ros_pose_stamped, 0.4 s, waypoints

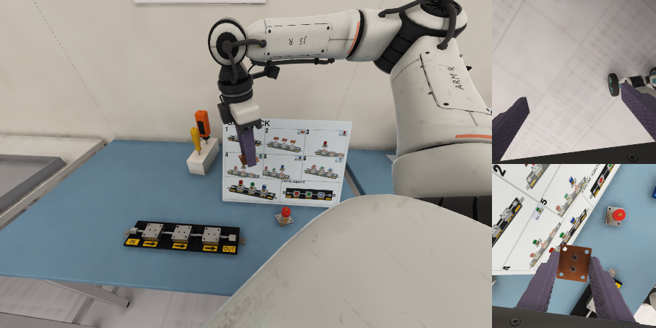R 396 -295 1086, -5 -14 -99, -92 38 -1, 41. L 329 501 1210, 0 0 -100, 0 -100 0, 128. Base. Head -41 41. Camera 133 -55 1370, 56 -50 -66, -66 -75 0
right_pose: {position: {x: 0.3960, y: -0.2955, z: 1.0859}, orientation: {x: 0.553, y: -0.830, z: 0.045, w: 0.060}}
right_gripper: {position: 0.0411}
left_pose: {position: {x: 0.3287, y: 0.5008, z: 1.2098}, orientation: {x: 1.000, y: 0.000, z: 0.000, w: 0.000}}
left_gripper: {position: 0.1280}
base: {forward: 0.0000, left: 0.0000, turn_left: 0.000}
head: {pan: -0.721, tilt: 0.722}

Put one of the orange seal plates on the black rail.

right_pose: {position: {x: 0.3582, y: -0.1721, z: 0.9827}, orientation: {x: 0.410, y: -0.909, z: 0.029, w: 0.064}}
right_gripper: {position: 0.0363}
left_pose: {position: {x: 0.3289, y: 0.5007, z: 1.2098}, orientation: {x: 1.000, y: 0.000, z: 0.000, w: 0.000}}
base: {forward: -0.0003, left: 0.0000, turn_left: 0.000}
head: {pan: -0.720, tilt: 0.721}
